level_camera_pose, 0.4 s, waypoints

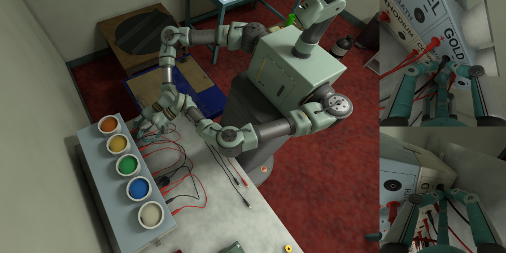R -256 941 495, -71 50 -49, 50 86 15, 3, tips 0 -6 144, 9 6 145, -9 6 145. L -195 850 411, -76 48 -44, -41 -88 -24, 20, tips 0 18 146, 16 -10 147, -15 -9 146. Base. Camera 1788, 2 88 48, 100 -2 0
R436735374429550451550586515003t500500500i500500500m500500500 L451713353424548456459412476020t500500500i500500500m500500500 B500500500

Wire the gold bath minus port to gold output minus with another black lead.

R435735373428548451548586514000i495495498m505496498 L451713353425548456458412476020t500499500
